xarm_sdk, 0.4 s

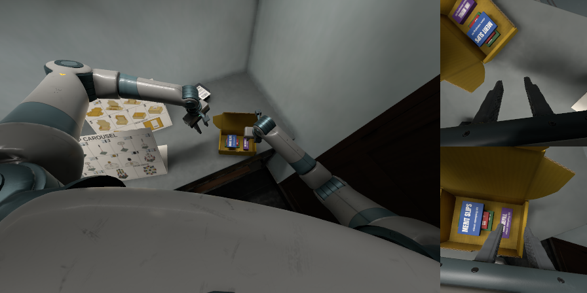R 573 -91 107, 31 4 -95, 12 -99 0, 43. L 558 189 168, 12 -7 -99, -86 49 -14, 44. Base. Camera 117 13 875, 44 8 -90, 18 -98 0
right.set_servo_cartesian([572.7, -91.2, 107.3, 180.0, -18.0, 6.7])
right.set_gripper_position(286)
left.set_servo_cartesian([558.4, 189.0, 168.5, -171.9, -0.2, -119.4])
left.set_gripper_position(294)
base.move(0.0, 0.0, 0.0)

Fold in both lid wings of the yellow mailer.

right.set_servo_cartesian([579.6, -164.7, 137.4, 179.3, -17.6, 23.4])
left.set_servo_cartesian([621.2, 162.4, 199.8, -180.6, -13.3, -85.0])
base.move(0.2, 0.1, 0.0)
